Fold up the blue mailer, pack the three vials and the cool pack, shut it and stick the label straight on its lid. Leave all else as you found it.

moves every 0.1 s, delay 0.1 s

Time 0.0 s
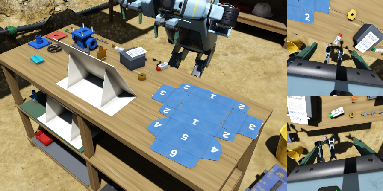C539 R482681666500600499416500555110e455621739 L530676595499600500416499554110e605639588

hold
B501501500
B502504501
B504508502
B506513503
B508517504
B510520504
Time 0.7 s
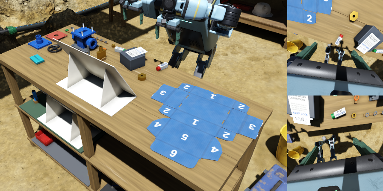C539 R484681663500600499416500554110e457621735 L532676592499600500416499554110e607639585

B511523505
B513526506
B514529507
B515532507
B516534508
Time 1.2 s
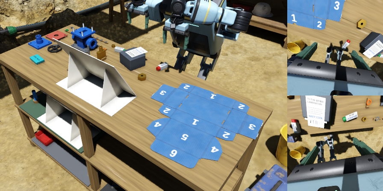C539 R492681648500600499415500553110e464621720 L543676578499600500415499552110e618639573

B517536508
B518537508
B518537508
B518537509
B518538509
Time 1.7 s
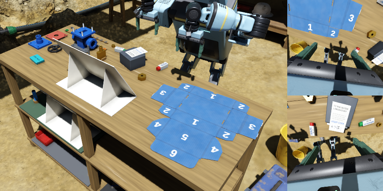C539 R506681626500600499413500550110e476621698 L558676558499600500413499549110e633639555

B518537508
B518536508
B517535508
B516533507
B515530507
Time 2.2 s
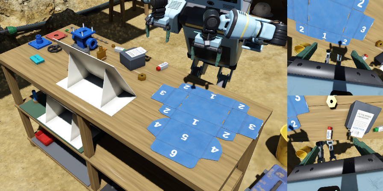C539 R521681605500600499412500547110e488621675 L575676538499600500411499546110e650639538

B513527506
B512525505
B510522505
B509518504
B507514503
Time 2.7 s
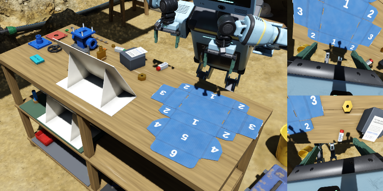C539 R532681590500600499411500545110e497621659 L588676524499600500410499544110e663639526

B505510502
B503506502
hold
hold
hold
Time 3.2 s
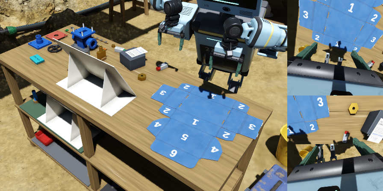C539 R535681584500600499410500544110e500621653 L592676520499600500410499544110e667639522

hold
hold
R500499500 L500499500
R500495500e500496501 L500494501e497506496
R500487500e501488501 L500486501e495508493
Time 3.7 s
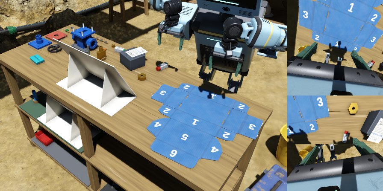C539 R535681585500600499410500544110e500621654 L592676520499600500410499544110e667639522

R500480500e502482502 L500480500e494503494
R501475501e502480503 L500474500499500500500e493497497
R501475501499500500500e502480502 L500475501e494493499
R500477500e502478502 L500477501e496489500
R499479500e503477501 L500479500500500500500e497487501
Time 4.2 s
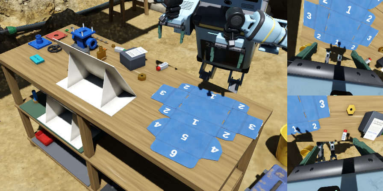C539 R536669585500600498410501544110e501612655 L592665520499600499410499544110e663639520

R500479500e503477501 L499479499e497487502
R500479500e503477500 L500480500e497487502
R500481500e503477499 L500481500e497488502
R500486499501500500500e502478498 L499486500e498490502
Re501486497 L499496499501500500500e498497500
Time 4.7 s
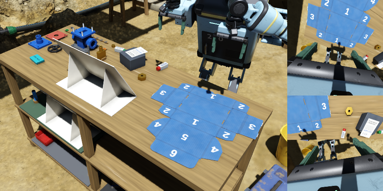C539 R535657585500600498410501544110e503599656 L592653520499600499410499544110e661632521

R499500499 Le498503499
L500502499
hold
hold
hold
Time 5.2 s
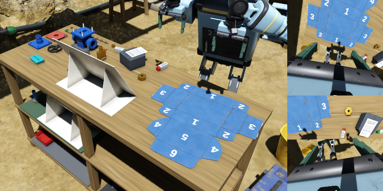C539 R535656585500600499410500544110e503596655 L592652520499600500410499544110e661632520

hold
R498499500500501500500
R496498500499503499500
R494496500498504498500
R491495500497506498500
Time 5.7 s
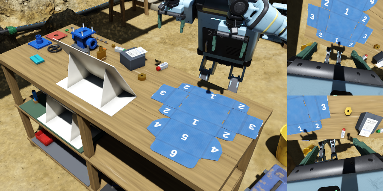C539 R534656585501600498412502547110e503596656 L592652520499600500410499544110e661632521

R488494500496507497500
R486492500495509496500e495508518
R483492501494511495500e496508520
R481491501493512494500e495511522
R479491502493512493500e493514522
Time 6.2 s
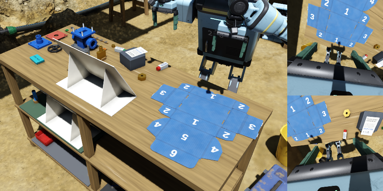C539 R526652585508599488421513560110e500600664 L592652520499600500410499544110e661632520

R478492503493513492500e492517523
R476492503492515491500e492520524
R475493503492515490500e492524524
R474494504491515489500e492527523
R474495504491515487500e491530523
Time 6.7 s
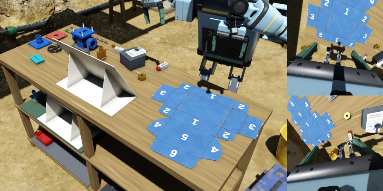C539 R513648586520593470444536575110e495610676 L592652520499600500410499544110e661632520

R474497503491515486500e491533520
R474501502492515484500e491537517
R476504500492514483500e491540513
R478506498492513482500e491542508
R481508495492512481500e492544505
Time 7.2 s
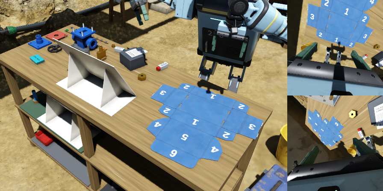C539 R499647587535578448481560578110e490630686 L592652520499600500410499544110e661632520

R484510491493510480500e492547499
R488513486494508479500
R491516481495506479500
R497517476495504480500
R502518470496501481500e500456488
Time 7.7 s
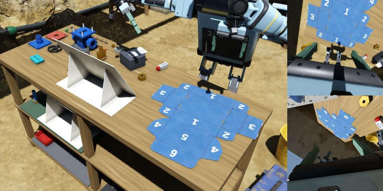C539 R492654580552554434518569570110e487649686 L592652520499600500410499544110e661632520

R508522464498498484500
R515529455499495487500
R521537449500492490500
R528538447500489494500
R533539449500487499500
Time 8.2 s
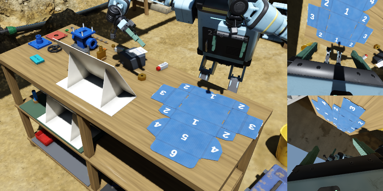C539 R497666562567540437528565571110e485631672 L592652520499600500410499544110e661631521

R536536455501486504500
R534530464501486508500
R533526469501486510500
R533526472501486512500e510504452
R532524474501486513500
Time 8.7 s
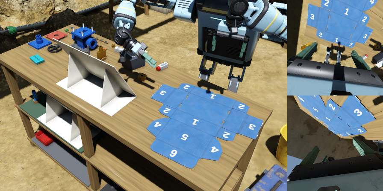C539 R517683540576550457500565576110e487628636 L592652520499600500410499544110e661631521

R530522476501486514500
R528519478501485515500e518501459
R524519482501486516500
R519517484501487516500e516506470
R515514485501487517500
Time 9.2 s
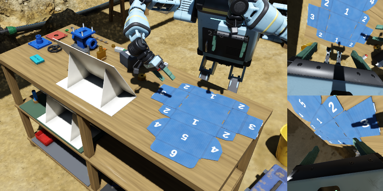C539 R532695528567571478462558572110e496629614 L592652520499600500410499544110e661631521

R510513487501488517500
R505511489500489517500e498570489
R501508489500490518500
R496505488500490520500
R494500487502490519500e522504475 Le501496501
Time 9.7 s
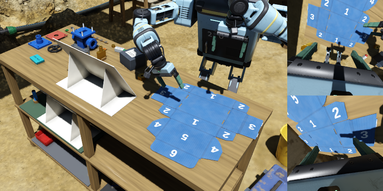C539 R536702523546588490433542561110e497652605 L592653520499600500410499544110e660633520

R495493486504489517500e529480471
R495496485508490517500e535475466
R494499483512491517500e540476461
R494497481514491516500e541500455
R491494479515491519500
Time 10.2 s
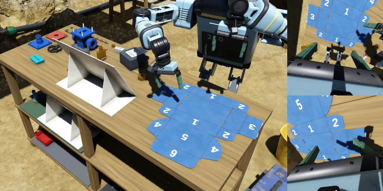C539 R532701522525595484419530551110e497651605 L592652520499600500410499544110e661632521

R494493479517493517500
R494492478518494518500
R498493478519494517500
R500492477519493518500
R499491477520493519500
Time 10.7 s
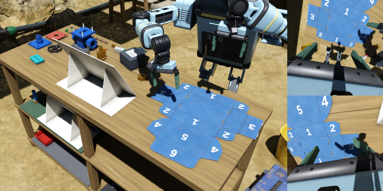C539 R527699521515597482415522547110e497655604 L592652520499600500410499544110e661632521

R506492476
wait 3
R511493476519493512500
R513495475518494510500
R517497474516495507500
R522499473513497502500
R529501472510500496500
R537502471507503488500
R546501470503507480500e526516471
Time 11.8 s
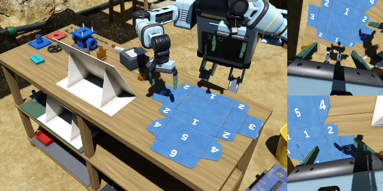C539 R526699521512597481415520548110e497654604 L592652520499600500410499544110e661632521

R547500475501509475500e521455483 Le500500499
R531492485501510477500e513456494
R521481489498513476500e503479505
R520488496498515473500e493504513 Le500503497
R514474497493519471500e484508527
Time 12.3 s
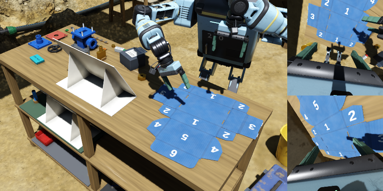C539 R544695513549580467446558560110e497647605 L592651520499600500410499544110e661631521

R509475503494521469500e480515533
R504468505495522467500e481514534
R497461506495522467500
R490460507496523467500
R484462510498523466500
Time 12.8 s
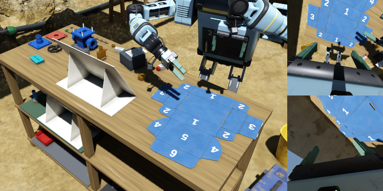C539 R546677515566539436514577562110e488652622 L592652520499600500410499544110e661631521

R478463513499523466500
R473467515500522467500e491506539
R469471517501521469500e493501538
R467477519502521471500e496497537
R465479522502522470500e497498538
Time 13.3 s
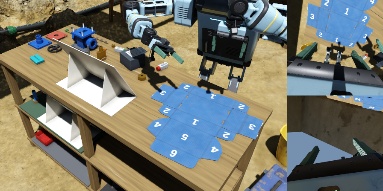C539 R533660523548505413575549544110e482655642 L592652520499600500410499544110e661632520

R461482528501524466500e498495542
R463482530501522468500e499485540
R471492526502517476500e501479529
R476498521502514481500e502475521
R479499519502513484500
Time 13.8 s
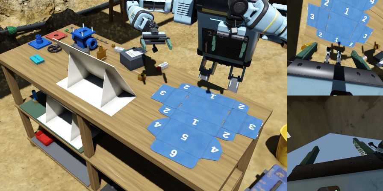C539 R515653536513493401599503513110e481649661 L592652520499600500410499544110e661632521

R483502517502511487500e502540521 Le500500500
R486504515502509490500e501521516
R485503515502509491500e503534518 Le500500501
R491500510501505494500e501502510
R497501505501502497500e501515505 Le501500500
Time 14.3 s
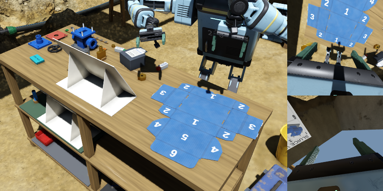C539 R508655544495496400598482496110e482652670 L592652520499600500410499544110e661631521

Re500496501
Re500515501 Le501500500
Re499496500
R499503500e500515501 Le500500500
Re501508500
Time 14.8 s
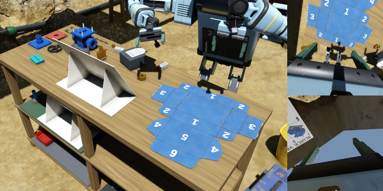C539 R507654545494496400598481495110e482652671 L592652520499600500410499544110e661631521

hold
hold
hold
R500500500
R499500501
R498500501500501500500
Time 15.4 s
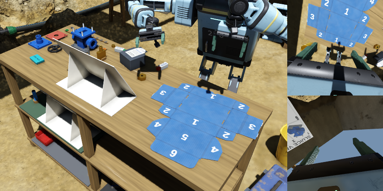C539 R507654545494497400598481495110e482654671 L592652520499600500410499544110e661631521

R497500501501501500500
R497500501501501500500e500495501
R496500501501501499500e500493502
R496500502501502499500
R495501502
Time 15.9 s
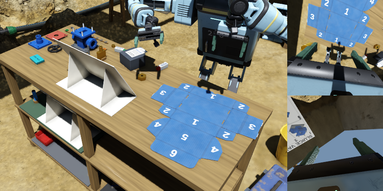C539 R505654545492498400598480492110e482652672 L592652520499600500410499544110e661631521

R494501502501502500500
R493500503501502499500
R493500504501502499500e500494504
R493501504501503499500e501494503
R492500504501503499500e501497503
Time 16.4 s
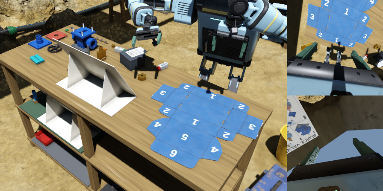C539 R502655547488500401597479488110e483651674 L592652520499600500410499544110e661631521

R491501504502503499500e500497505
R490501505502503498500e500496504
R490501505501503498500e501497505
R490502506501504498500e501498506
R490502506502504497500e502498506
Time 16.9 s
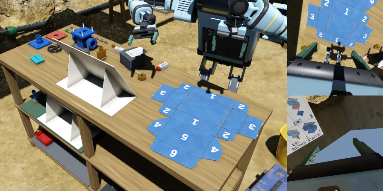C539 R496655549482503402596477482110e484649677 L592652520499600500410499544110e661631521

R489502506502504497500
R489502506501504497500
R489502507501504497500
R489502507501504497500
R490503507501504496500e501504506
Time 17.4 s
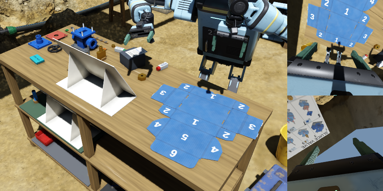C539 R490656553475507403592472474110e485649680 L592652520499600500410499544110e661631521

R490504507501504495500e502504506
R490504507501504495500e502504506
R491504506501504496500e501504505
R492505506501503495500e501504504
R493505506500503495500e502503505
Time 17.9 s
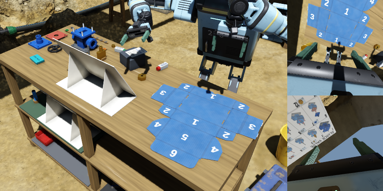C539 R485659556469511406587465467110e486651683 L592652520499600500410499544110e661631521

R494505505500503495500e501502504
R496506504501503494500e501500502
R496506503501503494500e501501502
R498507502500502494500e501503501
R499508502500502494500e500502501
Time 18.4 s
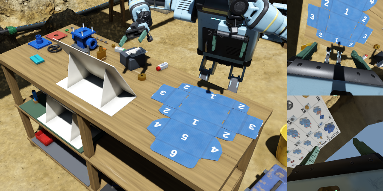C539 R482662559465516408581456462110e486652685 L592652520499600500410499544110e661631521

R500506501501501494500e500499500
R501506500501501494500e500498499
R502507499501501494500e499498498
R504507498501500494500e498499496
R505507497501500494500e498498496
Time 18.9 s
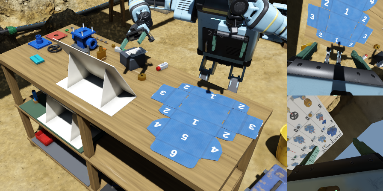C539 R483665559465521409575447460110e486652685 L592652520499600500410499544110e661631521

R506506497501500495500e498497495
R507505496501499495500e498495495
R507506496501499495500
R508505495501499495500
R509505495502498495500
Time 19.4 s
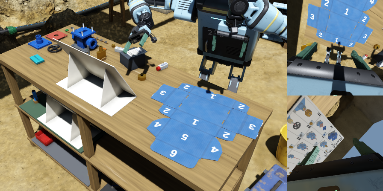C539 R486669557469526409569441459110e485650682 L592652520499600500410499544110e661631521

R509504495502498496500
R508504495501499497500
R509504495501499497500
R509504495502498497500
R509503495502498497500
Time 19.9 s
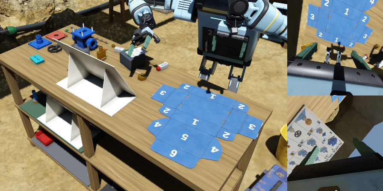C539 R491671554473531409566437459110e484649679 L592652520499600500410499544110e661631521

R509502496502498497500
R508502496502498498500
R508502496502498498500
R507502496
R507501497501499499500
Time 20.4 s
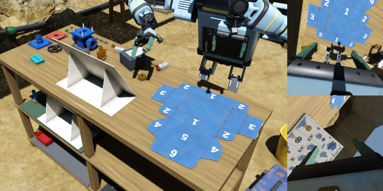C539 R496672552478535409565436459110e483647675 L592652520499600500410499544110e661631521

R507502498502499499500
R506501498502498499500
R505501498502498499500
R504502498
R504502498501500499500
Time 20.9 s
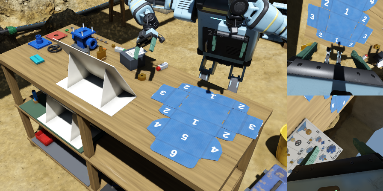C539 R499673550481538410565436459110e483645673 L592652520499600500410499544110e661631521

R504501499502499499500
R503500499
R502501499
R502501499
R502500500501500500500
